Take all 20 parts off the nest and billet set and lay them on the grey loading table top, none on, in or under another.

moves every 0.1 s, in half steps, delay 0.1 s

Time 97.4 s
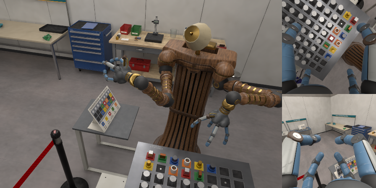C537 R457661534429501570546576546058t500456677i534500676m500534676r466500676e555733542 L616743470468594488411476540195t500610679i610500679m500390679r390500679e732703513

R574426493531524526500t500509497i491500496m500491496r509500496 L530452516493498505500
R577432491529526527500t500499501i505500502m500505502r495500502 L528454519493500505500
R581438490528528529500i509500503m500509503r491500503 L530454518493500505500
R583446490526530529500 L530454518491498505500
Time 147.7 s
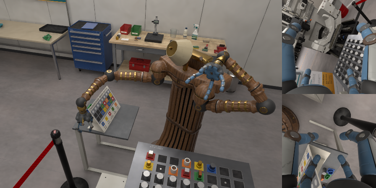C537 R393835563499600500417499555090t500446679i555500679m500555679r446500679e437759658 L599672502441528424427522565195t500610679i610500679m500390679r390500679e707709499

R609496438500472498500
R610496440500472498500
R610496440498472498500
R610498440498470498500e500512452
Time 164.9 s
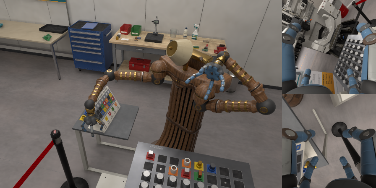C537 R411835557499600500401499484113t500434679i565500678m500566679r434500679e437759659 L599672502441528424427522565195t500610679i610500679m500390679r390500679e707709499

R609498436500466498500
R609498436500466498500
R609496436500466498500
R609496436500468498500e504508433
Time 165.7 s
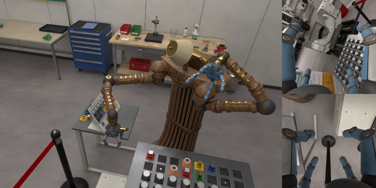C537 R458834528500600500422500437113t500434679i565500678m500566679r434500679e438758633 L600672502442528424427522565195t500610679i610500679m500390679r390500679e707709499

R607498439500466500500
R609498436498466500500
R609496436498468498500
R607496439500468498500e539512407
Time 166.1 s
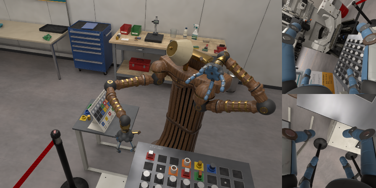C537 R482834514499600500441500419113t500434679i565500678m500566679r434500679e443758613 L600672501442528424427522564195t500610679i610500679m500390679r390500679e707709499

R607496439500466500500
R607498439498466500500
R602498441498470500500
R596498446498476498500
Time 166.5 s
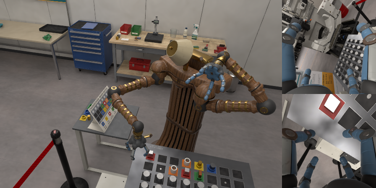C537 R506834500499600501463500407113t500434679i565500678m500566679r434500679e453758592 L600673501442528424427522564195t500610679i610500679m500390679r390500679e707708499

R583498454498486498500
R568498462
R549496474
R534496484
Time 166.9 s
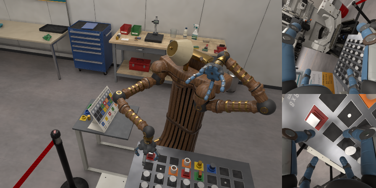C537 R523834489500600501471500404113t500434679i565500678m500566679r434500679e465758577 L600672501441528424427522565195t500610679i610500679m500390679r390500679e707708499

R517498492
R506498499
hold
hold
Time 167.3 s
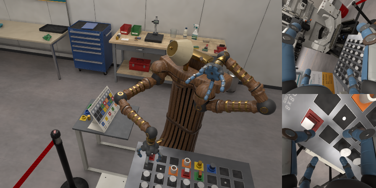C537 R527833487500600500471500404113t500434679i565500678m500566679r434500679e468758574 L600672502441528424427522565195t500610679i610500679m500390679r390500679e707708499

R500498504500500500500
hold
B498502496
B490510485
R500498502 B479520471
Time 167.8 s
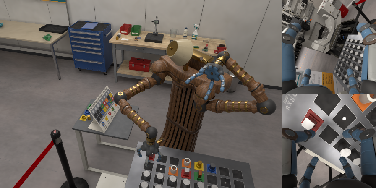C537 R526833488500600500471500404113t500434679i565500678m500566679r434500679e468758574 L599672501441528424427522565195t500610679i610500679m500390679r390500679e707708499

B469529458
B462536449
B459539444
R500500502 B460539445
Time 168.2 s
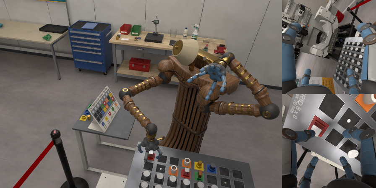C537 R528833497500600500460500408113t500434679i565500678m500566679r434500679e480758590 L603672503433528432435522573195t500610679i610500679m500390679r390500679e709709487

B464535450
B472528459
B481518472
B492508487
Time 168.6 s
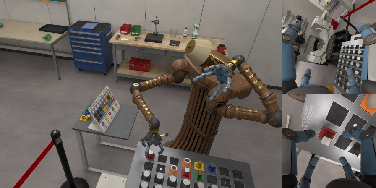C537 R533833509500600500446500416113t500434679i565500678m500566679r434500679e499759608 L608673502423528443447522582195t500610679i610500679m500390679r390500679e709708471

hold
hold
hold
hold
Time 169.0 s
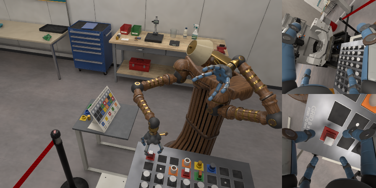C537 R532834511500600500444500417113t500434679i565500678m500566679r434500679e501759611 L605673503422528445449522583195t500610679i610500679m500390679r390500679e708707469

hold
hold
hold
hold
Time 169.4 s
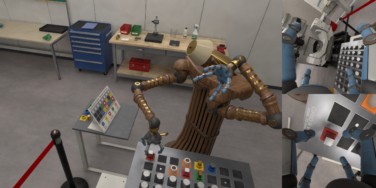C537 R533833510500600500445500417113t500434679i565500678m500566679r434500679e502758610 L607672502422528444449522583195t500610679i610500679m500390679r390500679e709708469

hold
R498518504t500502500i498500500m500498500r502500500
R498540504t500508500i492500500m500492500r508500500
R498556502t500512500i488500500m500488500r512500500
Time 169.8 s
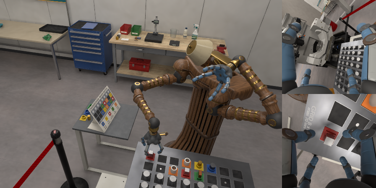C537 R532835511500600500444500417112t500434679i565500678m500566679r434500679e501759610 L606672503422528444449522583195t500610679i610500679m500390679r390500679e709708469

R498564502t500512500i488500500m500488500r512500500
R498564504t500513500i488500500m500488500r512500500
R500554504t500513500i489500500m500488500r512500500
R500538504t500513500i489500500m500488500r512500500
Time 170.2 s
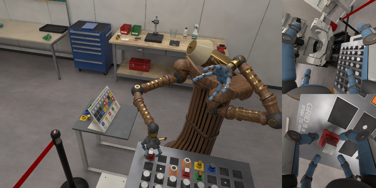C537 R532849511500600500444500417084t500449679i552500679m500552679r448500679e502766610 L607672502422528444449522583195t500610679i610500679m500390679r390500679e709708469

R502526504t500513500i489500500m500488500r512500500
R500512502t500513500i488500500m500487500r512500500
R500502502t500512500i488500500m500487500r512500500
Rt500503500i488500500m500488500r511500500
